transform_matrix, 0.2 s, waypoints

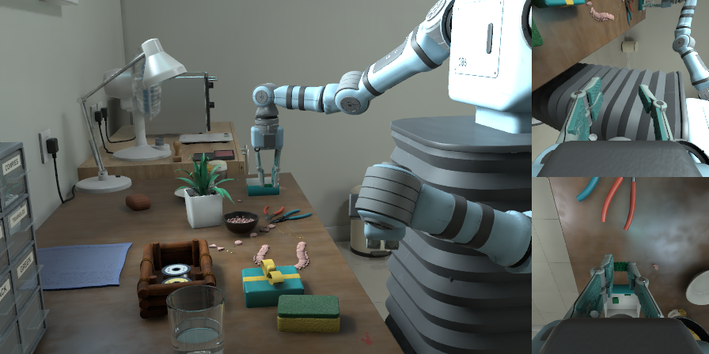R 393 -545 66, 0 -1 -100, 100 1 0, 21. L 282 116 165, -26 -88 -41, -12 -39 91, 60. Camera 534 895 430, -9 -97 -24, -99 10 -2
right matrix: -0.010 1.000 0.000 0.393 1.000 0.010 -0.007 -0.545 -0.007 0.000 -1.000 0.066; gripper: 0.021
left matrix: 0.958 -0.121 -0.260 0.282 -0.287 -0.389 -0.876 0.116 0.004 0.914 -0.407 0.165; gripper: 0.060

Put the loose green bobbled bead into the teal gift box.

right matrix: -0.010 1.000 -0.002 0.393 1.000 0.009 -0.007 -0.545 -0.007 -0.002 -1.000 0.066; gripper: 0.017
left matrix: 0.958 -0.120 -0.260 0.282 -0.286 -0.389 -0.876 0.116 0.004 0.913 -0.407 0.165
